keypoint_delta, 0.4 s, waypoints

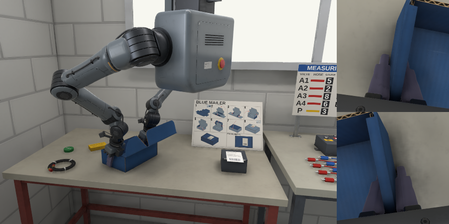R -150 576 1360, -31 93 21, 60 1 80, 14. L -292 578 1161, -29 93 21, 58 0 81, 14. Base. Camera 599, 0 26 97, 100 0 0

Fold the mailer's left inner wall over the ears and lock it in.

R497503500487495500498494516 L506507500495493518481492503 B500500500
